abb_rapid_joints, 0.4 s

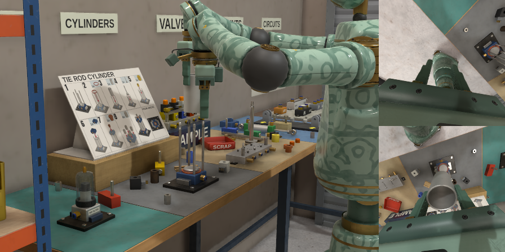R joints 98 5 -70 64 139 -142 -46, 528 -22 333, 0 0 -100, 35 94 0, 58. L joints 93 56 -73 113 143 -132 120, 426 265 286, 1 0 -100, 24 -97 1, 44. Torso joints 386. Base. Camera 134 1518 506, 25 -95 -20, -97 -26 0
T_ROB_R: MoveAbsJ [98.5,4.9,-69.8,64.3,139.5,-141.7,-45.6], vmax, fine, tool0;
T_ROB_R: g_MoveTo 58.5;
T_ROB_L: MoveAbsJ [93.3,55.6,-73.1,112.5,143.2,-131.7,119.6], vmax, fine, tool0;
T_ROB_L: g_MoveTo 44.0;
Set_torso [385.7];
Set_base [0.0,0.0,0.0];

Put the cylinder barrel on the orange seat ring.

T_ROB_R: MoveAbsJ [96.0,3.2,-68.1,63.6,136.3,-142.0,-47.4], vmax, fine, tool0;
T_ROB_R: g_MoveTo 48.4;
T_ROB_L: MoveAbsJ [93.5,55.6,-73.1,112.6,143.4,-131.8,119.6], vmax, fine, tool0;
Set_base [0.0,-0.1,0.0];
